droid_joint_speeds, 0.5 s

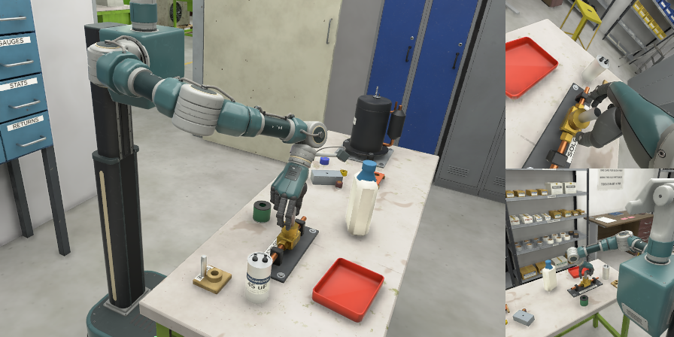R joints 85 18 -105 73 71 -105 149, 592 -118 943, 0 0 -100, -6 -100 0, 57, tips 15 9 125, 24 83 126, 6 80 125, -10 41 66, -21 39 59. Torso joints 765. Base. Camera 854 -996 1525, -36 82 -44, 90 43 7

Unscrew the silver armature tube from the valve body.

[-0.07, -0.03, -0.03, -0.06, -0.04, 0.06, 0.01, 0.58, 0.000, 0.012, 0.000, 0.000, -0.018, 0.000, 0.000, -0.016, 0.000, 0.000, 0.000, 0.000, 0.000, 0.000, 0.000, 0.001, 0.000, 0.000, 0.000]
